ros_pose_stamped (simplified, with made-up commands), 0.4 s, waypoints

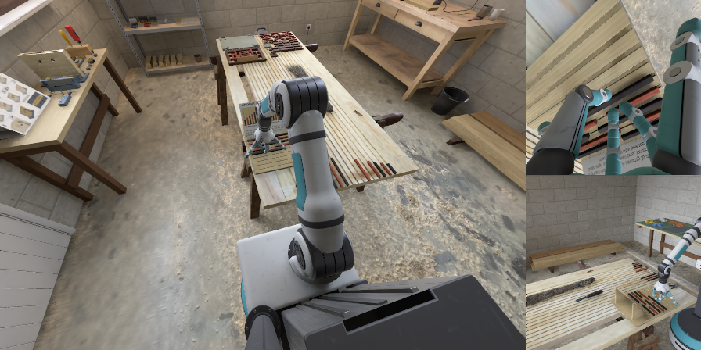R 655 -12 804, -1 0 -100, 100 2 -1, 20, tips 0 -18 147, 112 -36 130, 10 14 147, -11 15 147, -109 -35 133. Base. Head -15 56. Camera 12 168 1538, 54 -14 -83, -26 -97 0
pose: {position: {x: 0.6553, y: -0.0125, z: 0.8035}, orientation: {x: -0.699, y: -0.715, z: 0.004, w: 0.003}}
gripper: {position: 0.0202}
thumb: {thumb_x: 0.0000, thumb_y: -0.0184, thumb_z: 0.1467}
index: {index_x: 0.1115, index_y: -0.0365, index_z: 0.1304}
middle: {middle_x: 0.0104, middle_y: 0.0144, middle_z: 0.1467}
ring: {ring_x: -0.0106, ring_y: 0.0148, ring_z: 0.1470}
little: {little_x: -0.1088, little_y: -0.0353, little_z: 0.1328}
base: {forward: 0.0000, left: 0.0000, turn_left: 0.000}
head: {pan: -0.260, tilt: 0.978}

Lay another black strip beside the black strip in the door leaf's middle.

pose: {position: {x: 0.6645, y: -0.0086, z: 0.8025}, orientation: {x: -0.708, y: -0.706, z: -0.001, w: 0.002}}
gripper: {position: 0.0201}
thumb: {thumb_x: 0.0000, thumb_y: -0.0183, thumb_z: 0.1467}
index: {index_x: 0.1136, index_y: -0.0364, index_z: 0.1282}
middle: {middle_x: 0.0103, middle_y: 0.0144, middle_z: 0.1467}
ring: {ring_x: -0.0104, ring_y: 0.0148, ring_z: 0.1470}
little: {little_x: -0.1127, little_y: -0.0365, little_z: 0.1289}
base: {forward: 0.0002, left: 0.0001, turn_left: 0.000}
head: {pan: -0.257, tilt: 0.978}
